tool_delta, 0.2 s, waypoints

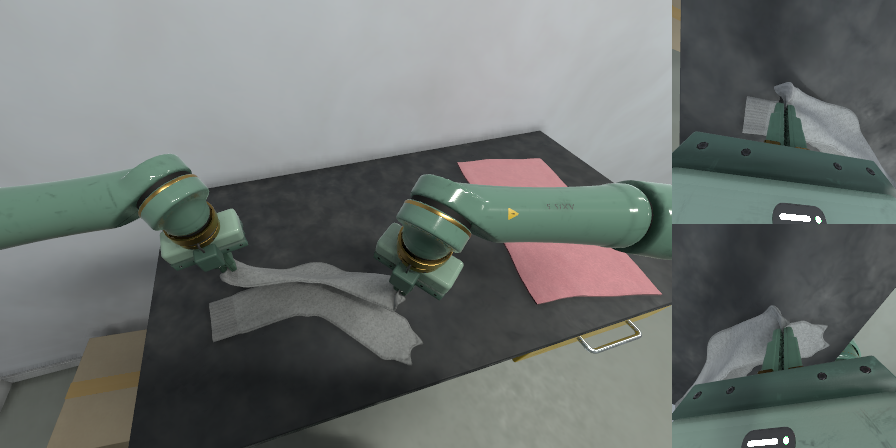R 114 435 240, 0 99 12, 79 7 -61, 3. L -197 437 283, 3 99 15, 92 -8 38, 3. Base. Head 0 49. Camera 1362, 0 75 66, 100 0 0

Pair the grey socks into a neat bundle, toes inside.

R477518514500500499498 L471485513501498498498 B500500500 E500500
